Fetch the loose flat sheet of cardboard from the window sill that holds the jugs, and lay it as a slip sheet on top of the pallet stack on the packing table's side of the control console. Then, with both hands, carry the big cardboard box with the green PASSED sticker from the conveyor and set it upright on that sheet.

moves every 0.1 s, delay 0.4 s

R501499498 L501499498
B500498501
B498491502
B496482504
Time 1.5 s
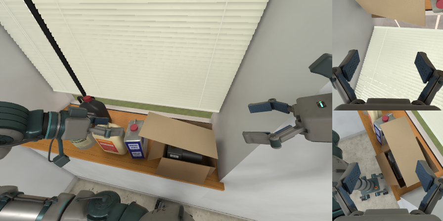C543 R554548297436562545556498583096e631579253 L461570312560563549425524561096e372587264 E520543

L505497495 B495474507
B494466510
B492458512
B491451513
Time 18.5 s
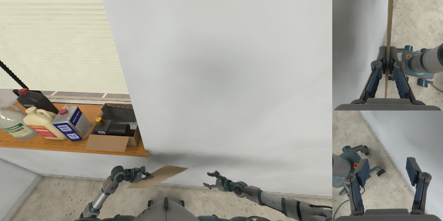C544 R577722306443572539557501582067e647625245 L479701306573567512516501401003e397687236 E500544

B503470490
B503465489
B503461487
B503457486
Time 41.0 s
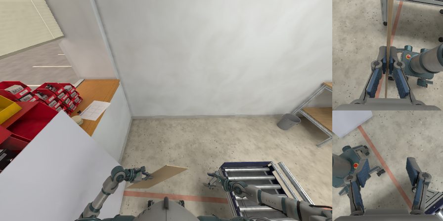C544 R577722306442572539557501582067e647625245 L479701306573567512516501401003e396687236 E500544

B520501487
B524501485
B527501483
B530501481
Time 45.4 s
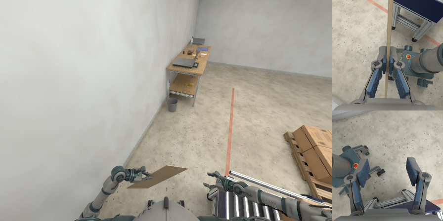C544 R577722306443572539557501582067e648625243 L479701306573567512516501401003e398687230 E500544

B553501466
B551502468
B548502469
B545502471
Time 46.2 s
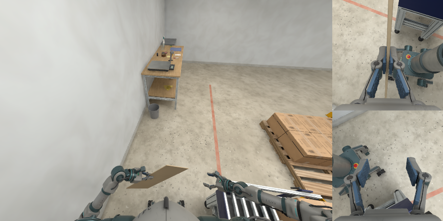C544 R577722306443572539557501582067e647625244 L479701306573567512516501401003e397687232 E500544

B529501482
B526501484
B523501485
B519501487
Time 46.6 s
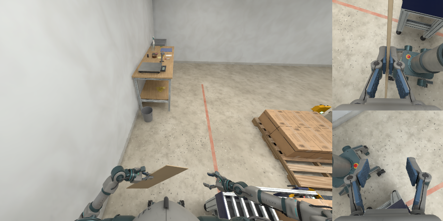C544 R577722305443572539557501582067e647625244 L479701305573567512516501401003e397687233 E500544

B516501490
B512501493
B508501495
B505500497
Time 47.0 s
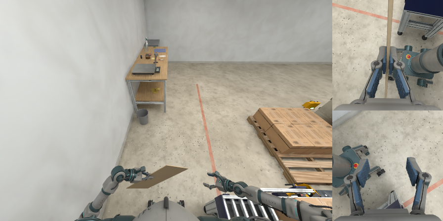C544 R577722306442572539557501582067e647625244 L479701306573567512516501401003e396687234 E500544

hold
hold
hold
B502500499
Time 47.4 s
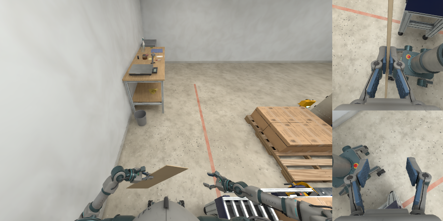C544 R577722306442572539557501582067e647625244 L479701306573567512516501401003e396687235 E500544

B505500496
B509500493
B514500491
B519500487
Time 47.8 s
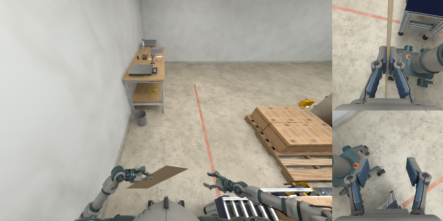C544 R577722306442572539557501582067e647625245 L479701306573567512516501401003e396687236 E500544

B523500484
B527500481
B531500478
B536500475
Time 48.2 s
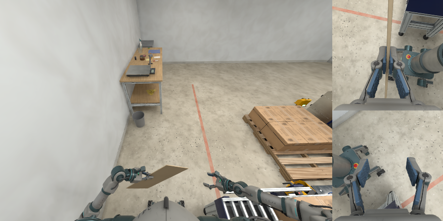C544 R577722306442572539557501582067e647625246 L479701306573567512516501401003e396687235 E500544

B540499472
B543499470
B546499467
B550499464
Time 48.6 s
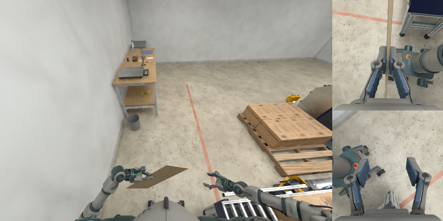C544 R577722306442572539557501582067e647625245 L479701306573567512516501401003e397687234 E500544

B554499462
B557499461
B560498459
B562498456
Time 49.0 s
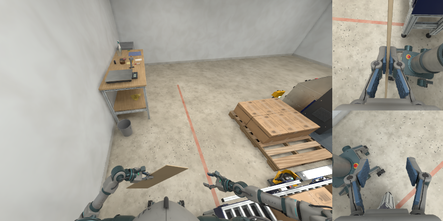C544 R577722306443572539557501582067e647625245 L479701306573567512516501401003e397687232 E500544

B564498454
B567498453
B569498452
B570497451
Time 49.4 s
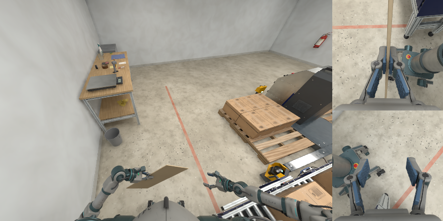C544 R577722306443572539557501582067e648625244 L479701306573567512516501401003e397687231 E500544

B571497450
B573497449
B574498448
B574497447
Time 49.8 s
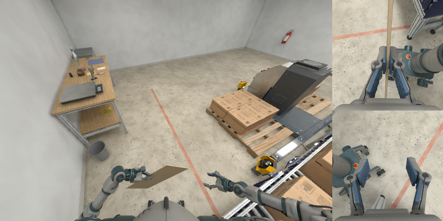C544 R577722306443572539557501582067e648625244 L479701306573567512516501401003e397687230 E500544

B574497447
B575497448
B575498448
B574497448
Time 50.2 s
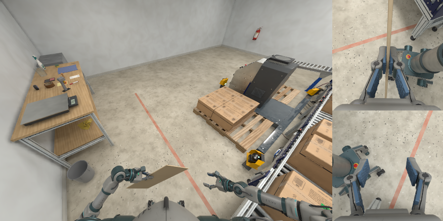C544 R577722306443572539557501582067e648625244 L479701306573567512516501401003e397687230 E500544

B573497448
B572497449
B570498450
B569498452
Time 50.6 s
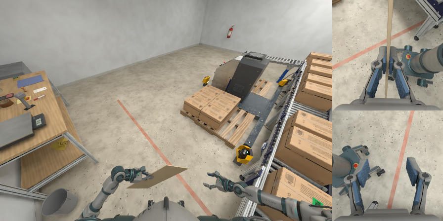C544 R577722306443572539557501582067e648625244 L479701306573567512516501401003e398687229 E500544

B567498453
B565498454
B563498456
B560498458
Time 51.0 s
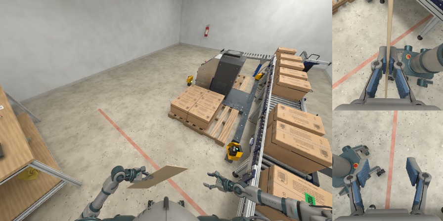C544 R577722306443572539557501582067e648625244 L479701306573567512515501401003e397687230 E500544

B557498459
B555499461
B552499464
B548499467
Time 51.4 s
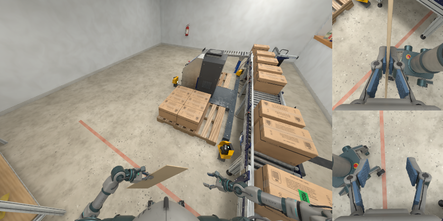C544 R577722306443572539557501582067e648625244 L479701306573567512515501401003e397687230 E500544

B544499469
B540499471
B536499474
B532500477
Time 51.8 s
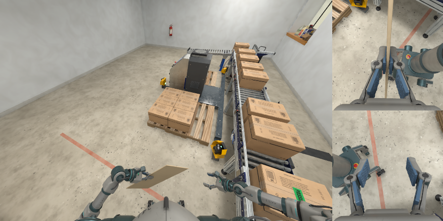C544 R577722305443572539557501582067e647625244 L479701306573567512516501401003e397687231 E500544

B528500480
B524500483
B520500487
B516500490
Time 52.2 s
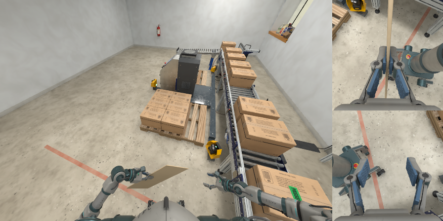C544 R577722305442572539557501582067e647625244 L479701305573567512515501401003e397687232 E500544

B511500492
B506500495
hold
hold
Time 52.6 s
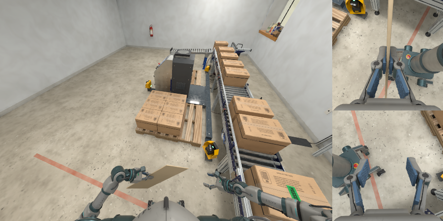C544 R577722305442572539557501582067e647625244 L479701305573567512516501401003e396687234 E500544

hold
hold
hold
B501500500
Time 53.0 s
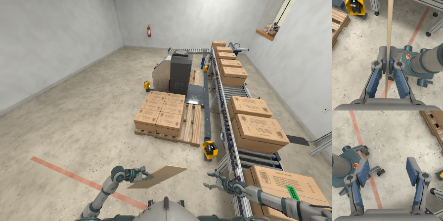C544 R577722306442572539557501582067e647625245 L479701306573567512516501401003e396687235 E500544

B504501499
B509502498
B515503497
B521505497
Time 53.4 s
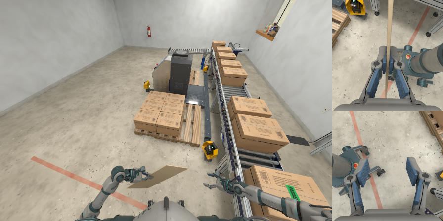C544 R577722306442572539557501582067e647625245 L479701306573567512516501401003e396687236 E500544

B527506496
B532507494
B537508493
B543509493
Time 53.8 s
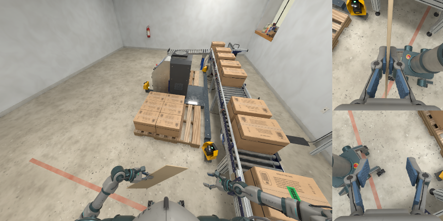C544 R577722307442572539557501582067e646625245 L478701307573567513516501401003e396687236 E500544

B547509492
B551510491
B555512490
B559513489
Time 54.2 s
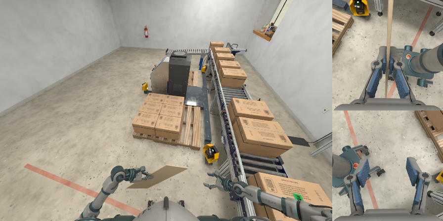C544 R577722306442572539557501582067e647625244 L478701306573567512516501401003e396687234 E500544

B562513489
B565513489
B567514488
B569514488
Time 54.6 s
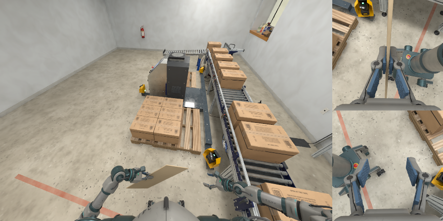C544 R576722306442572539557501582067e647625243 L478701306573567512516501401003e396687233 E500544

B570514488
B571515488
B571515487
B571515487
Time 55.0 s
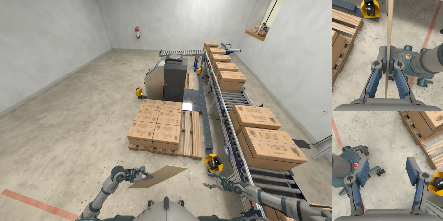C544 R577722306442572539557501582067e647625242 L479701306573567512516501401003e397687232 E500544

B571514488
B570514488
B568514488
B565514488
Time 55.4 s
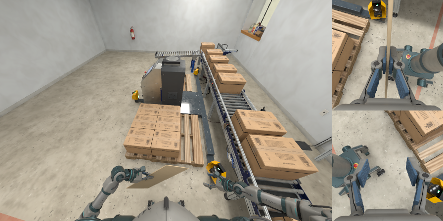C544 R577722306442572539557501582067e648625242 L479701306573567512516501401003e397687231 E500544

B563513489
B560513490
B557512490
B553511490
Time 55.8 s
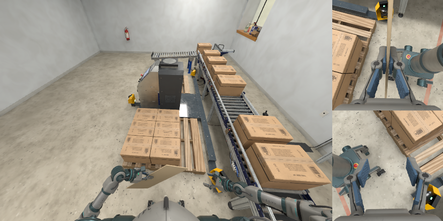C544 R577722306442572539557501582067e648625242 L479701306573567512516501401003e397687231 E500544

B549510491
B545509492
B540508493
B534508494
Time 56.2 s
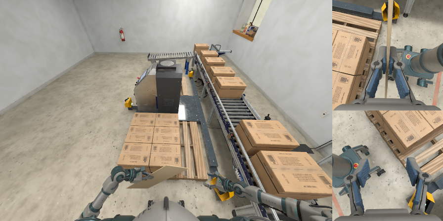C544 R577722306443572539557501582067e648625242 L479701306573567512516501401003e397687232 E500544

B529507495
B524505496
B518503497
B512503498
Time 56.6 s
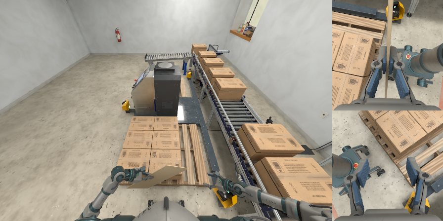C544 R577722305443572539557501582067e648625243 L479701305573567512516501401003e397687233 E500544

B506502499
hold
hold
hold
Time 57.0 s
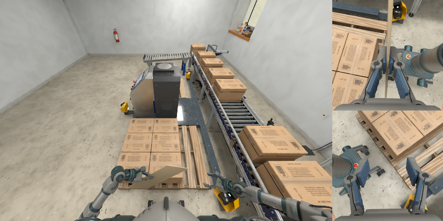C544 R577722305443572539557501582067e648625243 L479701305573567512515501401003e397687234 E500544

hold
hold
hold
hold
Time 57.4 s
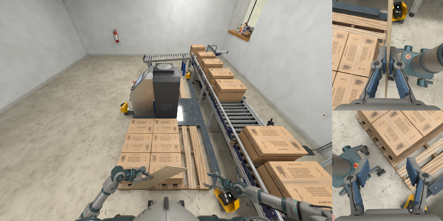C544 R577722306442572539557501582067e647625245 L479701306573567512516501401003e397687236 E500544

hold
L499499503502502500500
L500500508505504500500
L502500516508507499500
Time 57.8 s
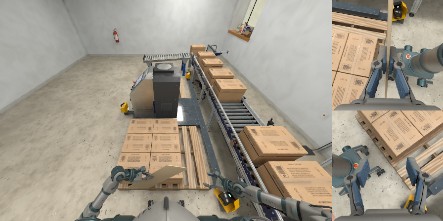C544 R577722306442572539557501582067e647625245 L479701306573567512516501401003e396687236 E500544

L503500522511509499500
L503500525513510500500
L503501526514511500500
L504501526514512499500
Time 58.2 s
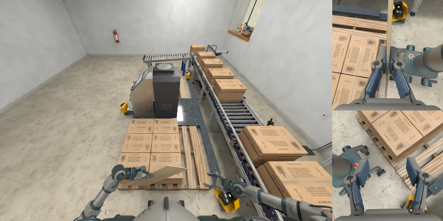C544 R577722306442572539557501582067e647625245 L479702309574566512511506401003e396687238 E500544

L504500526513511499500
L504500526513511500500
L503500526514511500500
L503500526514511499500
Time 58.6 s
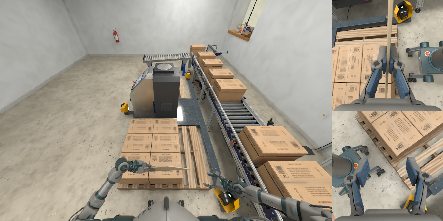C544 R577722306442572539557501582067e647625245 L481703320576563512494525403003e398688247 E500544

L503500525514511499500
L503500525514511500500
L503500525514510500500
L504500525514511499500
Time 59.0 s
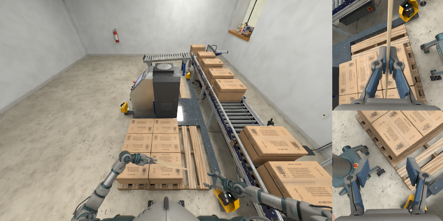C544 R577722306442572539557501582067e647625245 L484704332579560510478544413003e401688258 E500544

L504500525514511500500
L504499525514511500500
L503500525514511500500
L503499524514510499500
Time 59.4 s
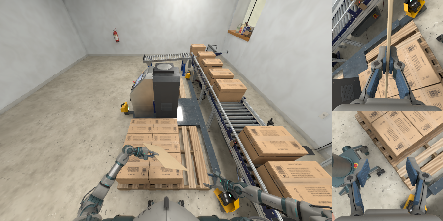C544 R577722306442572539557501582067e647625245 L486705343582557509465561429003e405687268 E500544

L504499524514510500500
L504499524514511500500
L503499524514511500500
L504498523514510500500
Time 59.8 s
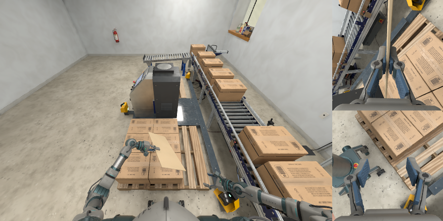C544 R577722306442572539557501582067e647625245 L488705355583555505454574451003e410685278 E500544

L504499523514510500500
L503499521513509500500
L502498517511508500500
L501498511508505500500
